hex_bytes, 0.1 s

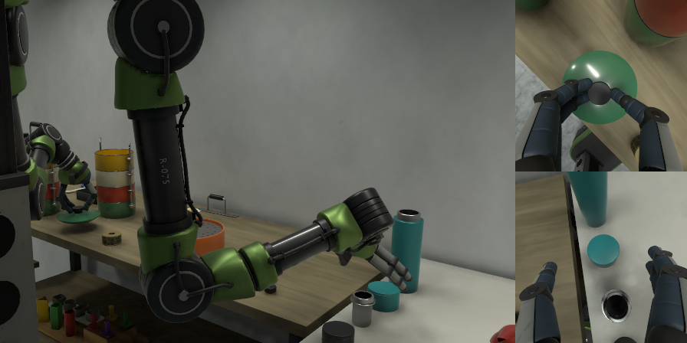R 247 429 1048, 47 74 48, 72 0 -70, 126, tips 0 -75 146, 12 74 147, -12 74 147. L -533 450 1561, -4 95 31, 99 0 13, 25, tips 0 21 144, 12 -20 146, -12 -23 146. Base. Camera 1322, 0 21 98, 100 -2 0

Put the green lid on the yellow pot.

8008008008008008000008008008008008008008008008008628026EF800800800EA9800800800800800800800800800800800800
